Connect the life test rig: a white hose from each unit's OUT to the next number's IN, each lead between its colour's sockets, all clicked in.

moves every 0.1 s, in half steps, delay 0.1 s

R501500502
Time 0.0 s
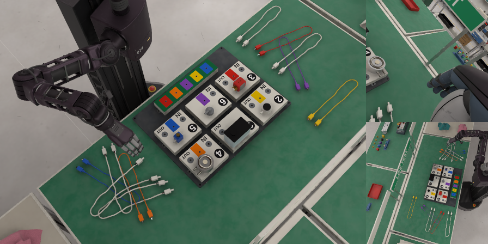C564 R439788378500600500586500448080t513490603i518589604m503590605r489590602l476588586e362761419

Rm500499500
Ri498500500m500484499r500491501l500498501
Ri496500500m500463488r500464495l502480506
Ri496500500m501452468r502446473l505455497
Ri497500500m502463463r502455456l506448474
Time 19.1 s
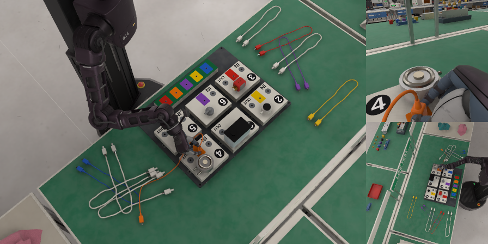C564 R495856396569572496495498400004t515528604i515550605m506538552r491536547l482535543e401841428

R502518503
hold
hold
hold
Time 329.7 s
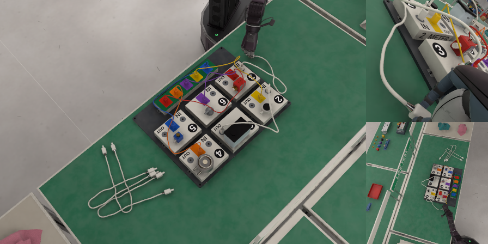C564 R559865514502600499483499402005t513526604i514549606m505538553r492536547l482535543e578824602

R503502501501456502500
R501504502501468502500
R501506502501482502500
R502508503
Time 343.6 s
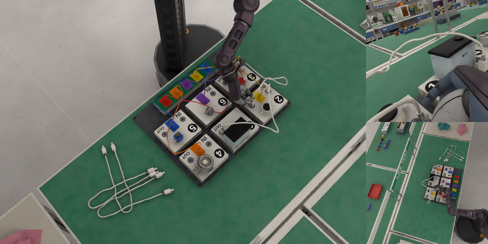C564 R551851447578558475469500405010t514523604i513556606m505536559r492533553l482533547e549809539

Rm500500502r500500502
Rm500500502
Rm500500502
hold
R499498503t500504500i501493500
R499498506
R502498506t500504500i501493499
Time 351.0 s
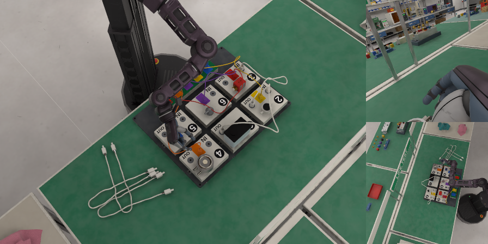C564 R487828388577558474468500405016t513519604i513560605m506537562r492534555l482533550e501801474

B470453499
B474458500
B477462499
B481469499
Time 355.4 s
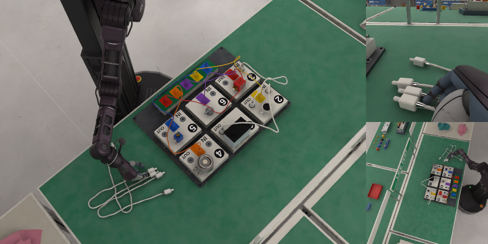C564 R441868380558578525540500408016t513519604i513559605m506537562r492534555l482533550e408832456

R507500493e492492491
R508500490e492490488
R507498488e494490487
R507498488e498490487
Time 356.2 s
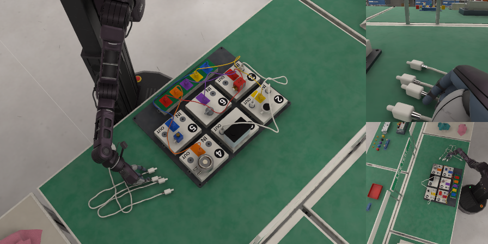C564 R443867376558578525540500408016t513519604i513559605m506537562r492534555l482533550e407829452

R502474506e476494504
R517468518e481502515
R530470526500502500500e486506522
R523480520
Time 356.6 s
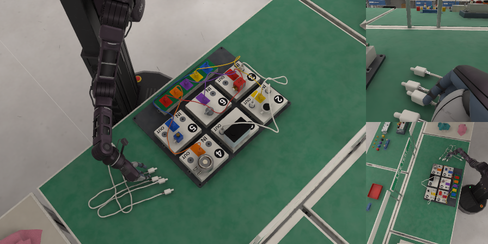C564 R445862378558578525539500408016t513519604i513559605m506537562r492534555l482533550e403829454

hold
R503500501
hold
R501500502
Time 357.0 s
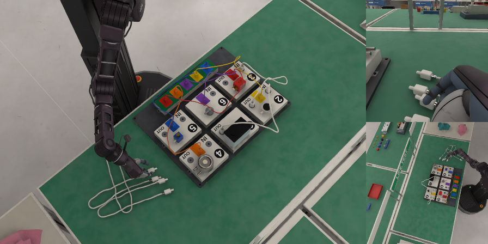C564 R447861379558578525539500408016t513519604i513559605m506537562r492534555l482533550e402830456

R498510504500498500500
R495522503
R497526502500498500500
R500524500
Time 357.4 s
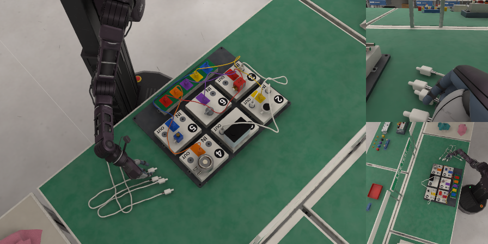C564 R446864380558578525540500408016t513519604i513559605m506537562r492534555l482533550e402830456

R501516502
R501508502
hold
hold
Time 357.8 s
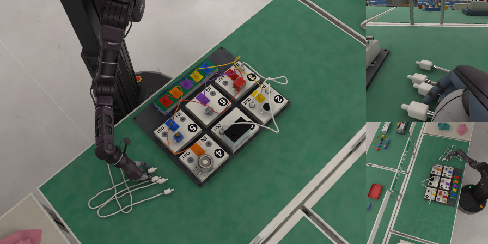C564 R446867380558578525540500408016t513519604i513559605m506537562r492534555l482533550e403830455

hold
Rt500504500i500496500
hold
Rt500504500i500496500
Rt500504500i500496500
Ri500496500
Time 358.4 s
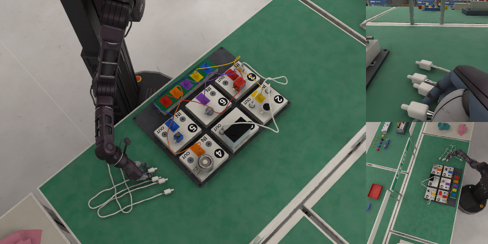C564 R446867380557578525540500408010t513523604i513556605m506537562r492534555l482533550e403830455

Rt500503500i501496500
Rt500504500i501495500
hold
Rt500502499i500497499
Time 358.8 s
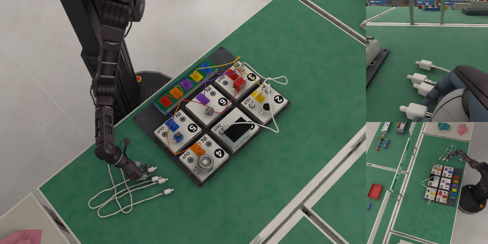C564 R446867380557578525540500408006t513526605i513552606m506537562r492534555l482533550e403830455

Rt501507497i501493497m500500498r500500499l500500499
Rt501512496i502489496m500500497r500500497l501500498
Ri502489496
Rm500500497l501500498
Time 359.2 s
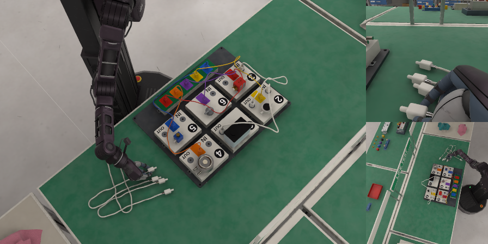C564 R446867380557578525540500408004t513527604i514551605m506537560r492534553l482533549e403830455

Ri501489496m500500497r500500498l501500498
Rr500500498
Rm500500497r500500498l500500498
hold
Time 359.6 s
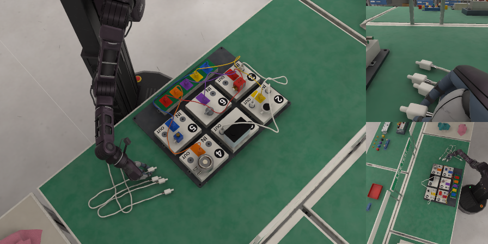C564 R446867380557578525540500408004t513527604i513551605m506537557r492534551l483533546e403830455

R502484503498496504500m500500498r500500498l500500498
R505454504494486509500m500500498r500500498
R508420509491474516500e448462473
R510392515486462522500e414428454
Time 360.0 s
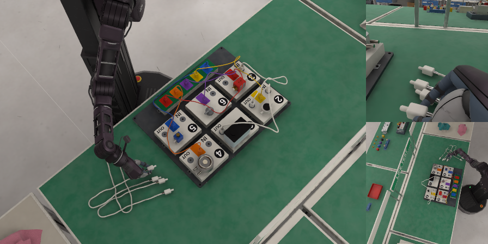C564 R446861380552581527546499411004t513527604i513551605m506537554r492533549l482533545e402829455

R513384520483456526500m500501499r500501499l500501499e407404444
R517390525481452525500e422392442
R521418532477450523500e450410454
R521458534476450521500e478446471
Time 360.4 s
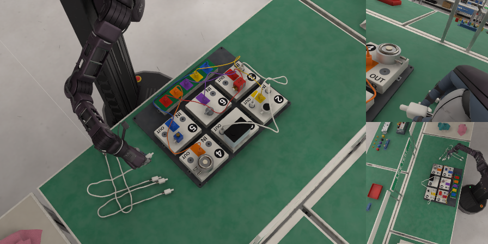C564 R447839384527592528572499431005t513527604i513551605m506538553r492534548l482534544e384811444

R521482534473450518500
R519494535472452516500r499501499l500501499
R518498538470452513500
R518498541469452511500
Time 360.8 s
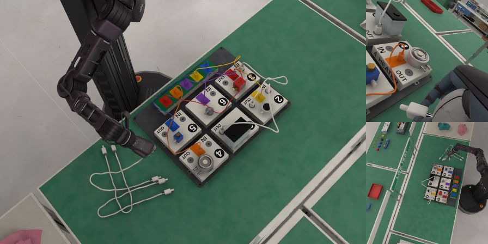C564 R451835392505599511594499465005t513527604i513551605m506538553r491535547l482535543e380803440

R518500541467452508500
R518500541467452505500
R518500541468454502500
R516500542467452498500e492514520
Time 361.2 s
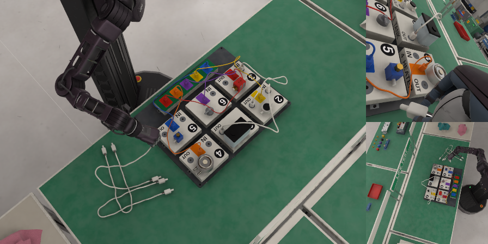C564 R454835400502599487600498500005t513527604i513551605m506538553r491535547l482535543e378803442

R515500540468452495500
R514500539468454492500
R512502540467452491500
R511502538469452487500
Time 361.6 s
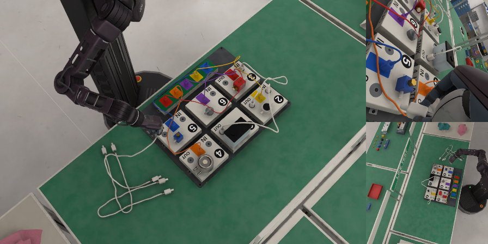C564 R457835406513594469595497531005t513527604i513551605m506538553r491535547l482535543e376805446

R511502534471452486500
R510502529472452483500
R508516526474452479500
R506540523475452478500
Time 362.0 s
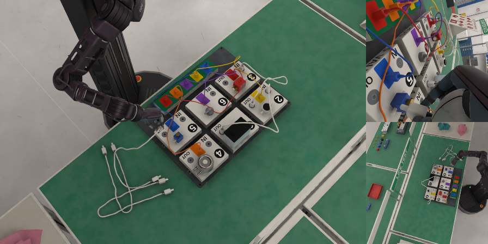C564 R459836413537583458578497563005t513527604i513551605m506538553r491535547l482535543e374807452

R505558518478458478500
R505568514485466481500
R504556509489476488500
R503528505494488494500
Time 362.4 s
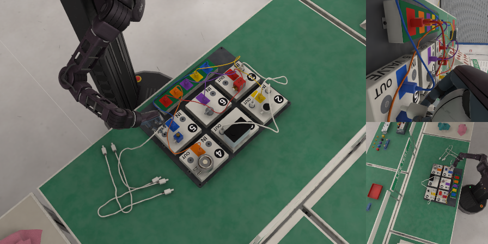C564 R461849416562569462555496583005t513527604i513551605m506538553r491535547l482535543e377816459

hold
hold
hold
R501502502498500504500
R501506502494500506500
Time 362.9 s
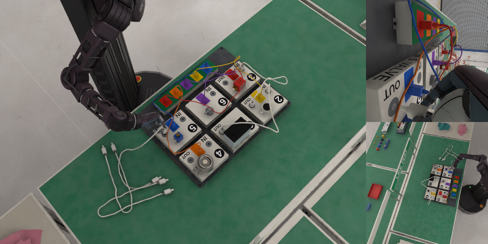C564 R461850416562569463554497584005t513527604i513551605m506538553r491535547l482535543e377816459

R501512502493500504500
R501514502497500502500
R501512502
R503508501
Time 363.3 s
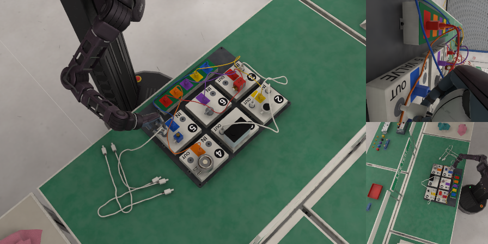C564 R460852416561569461554501584005t513527604i513551605m506538553r491535547l482535543e377817460

R503508501
R500508500
R500506500
hold
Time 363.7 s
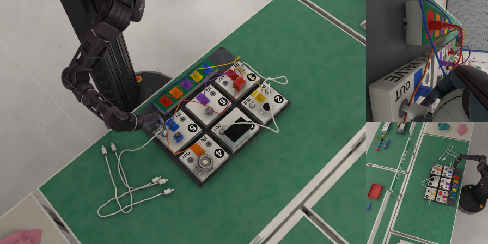C564 R460853416561569460554501584005t513527604i513551605m506538553r491535547l482535543e377817460

hold
R503504501t502515495i503485495r500501500
Rt502516494i503485494
R503508501i503484494
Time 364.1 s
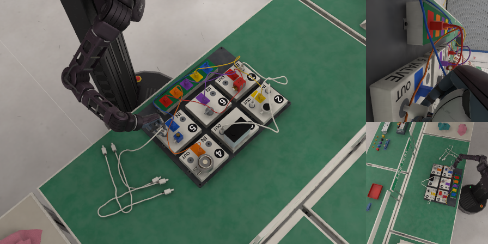C564 R460853416561569460554501584004t513527604i514551605m506538553r491535547l482535543e377817460

R503512501
R503516501
R502516499
R501516497
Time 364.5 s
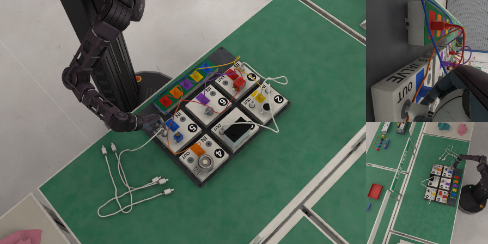C564 R461855417561569461554500584003t511528603i514551605m506538553r491536547l482535543e378818460

R501518497t505514496
hold
Rt507514496
hold
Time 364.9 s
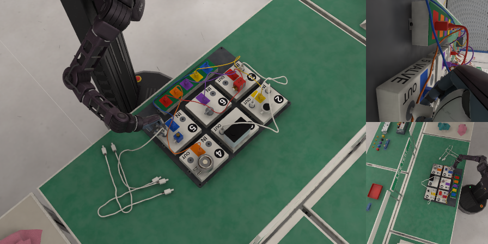C564 R460856416561569461554500584003t509529603i514551605m506538553r491536547l482535543e378818460

hold
R502504499t504508498i501491497
R503500501t499500500i500499500
R503500501t499498500i500502500
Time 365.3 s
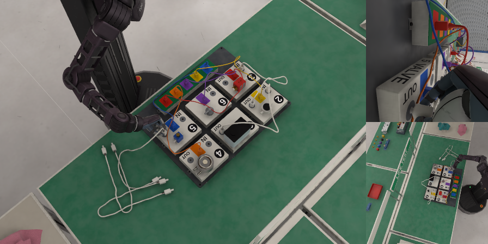C564 R460856417561569461554500584004t510528604i514552605m506538553r491536547l482535543e378818460

R503496501t500498500i500503500
R504480502
R507464503t500499500i500501500
R504472502
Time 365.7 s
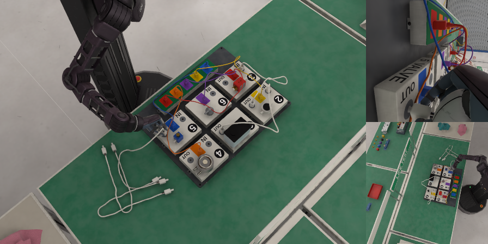C564 R461854416561569461554501584008t510526604i514554605m506538553r491536547l482535543e378817460

hold
Rt501499500i499500500m500499504r500499504l501498502
Rt502498500i499501500m500498506r500499503l500499504
Rt503504501i499496500m499499509r500498508l500498507
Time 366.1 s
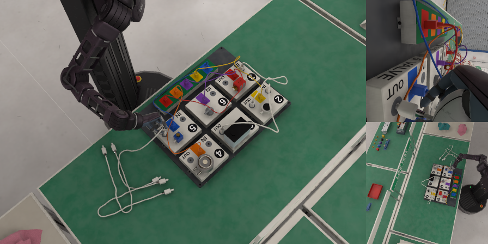C564 R461851416561569461554501584008t510525604i514555605m506537555r491535549l482534544e377816459

R501498502t502503501
R500498500t501504500i500495500
R500498500t501501500i500498500
Rt502514496i502487496m500500499r500500499l501501500
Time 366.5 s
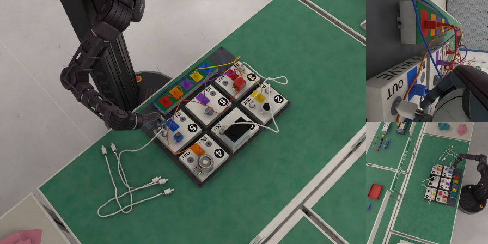C564 R461850416561569461554501584003t512528604i513551605m505537563r491534555l482532550e377816459

Rt504529486i506473485m500500497r500500498l501501498
Rt501508497i501492497m500500499r500500499l501500500
R501502502t502522490i504478489m500500498r500501498l500500499
R501504502t505533480i508467478m500500497r500500498l500500498
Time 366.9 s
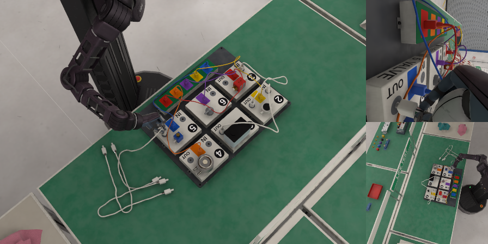C564 R461850416561569461554501584000t513531604i514547604m505537561r491534554l482533549e377816459

R501506502t505535478i508466476
R500512500t505534479i507467477r500500498
R500518500t505531482i507468480m500500497r500500498l501501498
R502524499t505528485i507470482r500500498
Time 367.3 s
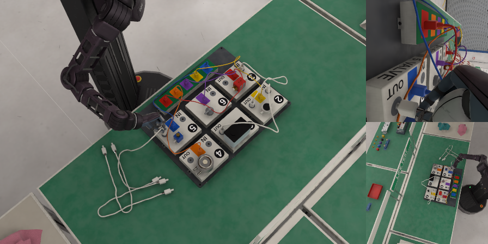C564 R461851417561568461554500584000t512534603i513548605m505537558r492534552l482533547e377817459

R501528497t505525487i506472484r500500498l501501498
R499530496t505521491i505475488m500500498r500500498l500500498
R501530494t505517493i504478490m500500498r500501498
Rt506515495i504480492m500500498r500501498l500500498
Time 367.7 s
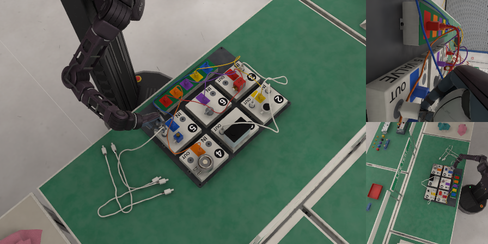C564 R461852417562567460554500584000t508534603i513549605m505537555r492534549l482534544e378817460

Rt506513495i503482493m500501498l500501499
Rt506512496i503484494r500501499
R500528493t505510497i502486495r500501499
R497526492
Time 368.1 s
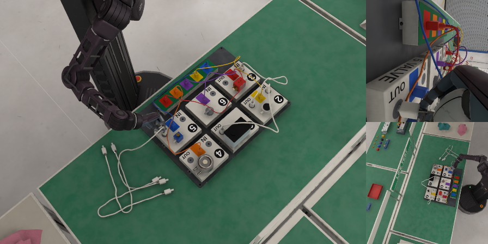C564 R461852417562567460554500584000t509533603i515548605m505538553r492535548l482535543e378817460

R498516489t505511496i502486495r500501499
R499512488
R501508490
R501504494t503509497i502487495
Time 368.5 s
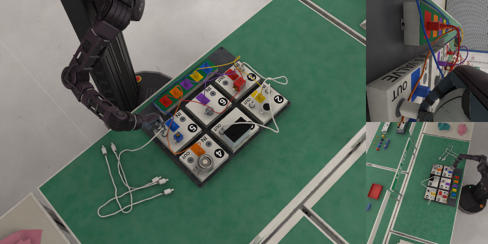C564 R460852416561569461554500584000t510533603i513549605m505538553r492536547l482535543e377817459

Rt503509497
R501510497
R501516497
R501522497t503511496i503485495
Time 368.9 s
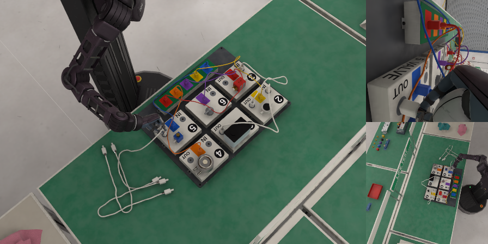C564 R460852416561569461554500584000t511533603i513549605m505538553r492536547l482535543e378817459

R501526497t503513495i503484494
R501526494i503483493
R501526494
Ri503484494
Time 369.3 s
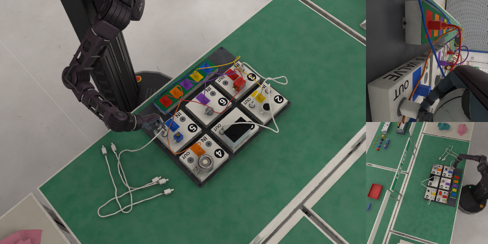C564 R460853416562568461554500584000t510533603i513549605m505538553r492536547l482535543e378817459

Rt504514495i503483493
R501524494t504515494i503482493
R503514498t504508497i502488496m500500502r500499501l500500501
R504504499t503496500i500501499m500498504r500499503l501498503
R503502501t501488501i497510500m500498509r500497506l501498506
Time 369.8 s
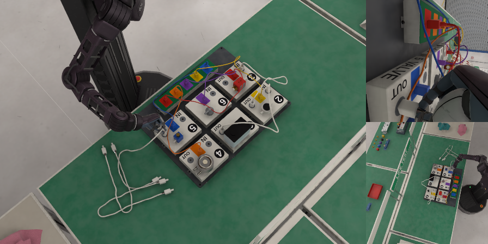C564 R461852416562568461554500584000t512532604i515548605m505538554r492536547l482535544e378817459

R502494503t501487501i498512500m500499504r500499507
R492482510i499512501m500500502r500499505
R479472519t500495500i499506500m500500502
R467462527t500499500i500501500m500500502r500500501l500500501
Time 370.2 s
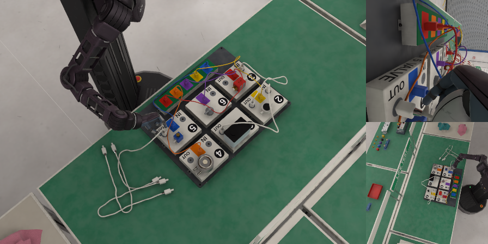C564 R459850417561569461554501584016t513519605i513560605m505536559r492534555l482533549e376816460

R462452530
R468436524503506505500m500501502
R481424518511510512500i500499500
R495436511516518520500i500499500e489470476
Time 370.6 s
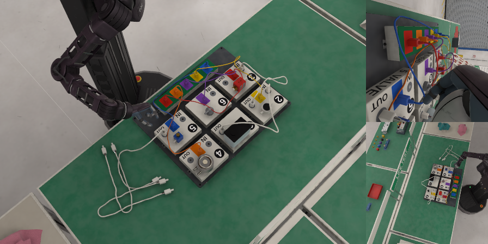C564 R451836423556573460557500582016t513519605i513560605m505537562r492534555l482533550e367808464

R504456502522526526500e503480464
R508476497526530528500e506476455
R506490498525526526500e507474457
R506498501516516516500e507484474
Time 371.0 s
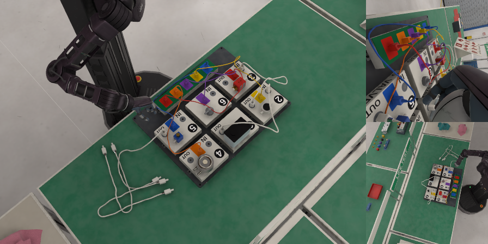C564 R451830423533588466572500570016t513519605i513560605m505537563r492534555l482533550e368803455

R504500502506506506500
hold
hold
hold
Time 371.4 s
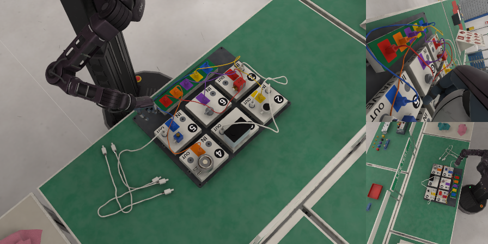C564 R451830423530590467574500568016t513519605i513560605m505537563r492534555l482533550e368802454

B496496496
B489488490
B481479483
B473471476
B466465470
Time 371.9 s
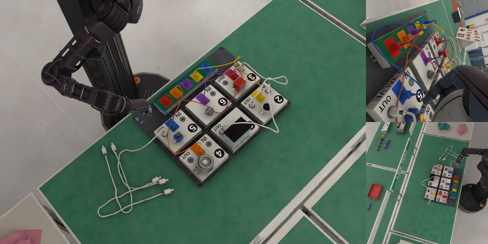C564 R441830416528590466576501565016t513519605i513560605m505537563r492534555l482533550e356802449

B461460465
B457456461
B454454459
B453453459
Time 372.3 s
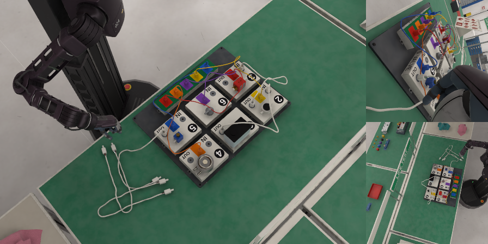C564 R413830401525590464582500558016t513519605i513560605m505537563r492534555l482533550e335802443

B454453459
B456455461
B460459464
B465464468
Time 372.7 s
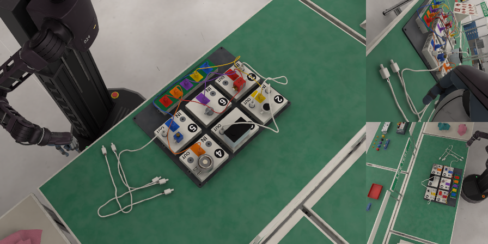C564 R373830386521590461588500547016t513519605i513560605m505537563r492534555l482533550e301802437

B471470473
B478477480
B486485487
hold
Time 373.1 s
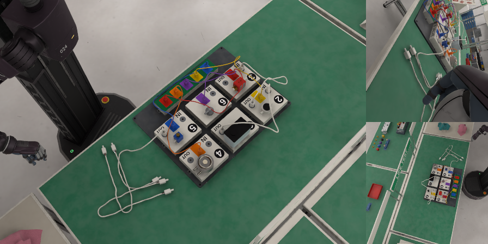C564 R346830378518590459592500540016t513519605i513560605m505537563r492534555l482533550e279802435

hold
hold
hold
hold
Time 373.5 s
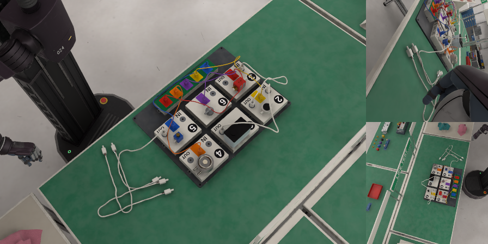C564 R345830378517590459592501539016t513519605i513560605m505537563r492534555l482533550e277802435

hold
hold
hold
R509504503502500499500
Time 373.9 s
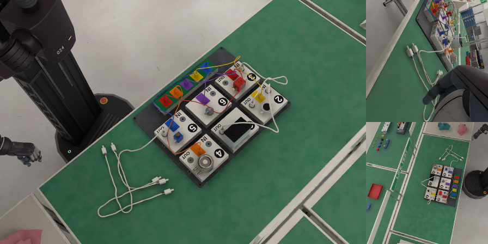C564 R344830378517590459592500539016t513519605i513560605m505537563r492534555l482533550e277802435

R523508509508498494500
R558510521520492484500
R597510536533486473500
R613504547539482472500
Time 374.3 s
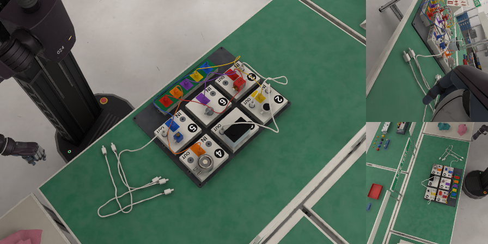C564 R350832380523591466591492541016t513519605i513560605m505537563r492534555l482533550e279804433

R614496551540480473500
R613494557541478475500
R612496562540476478500
R610498566541476482500
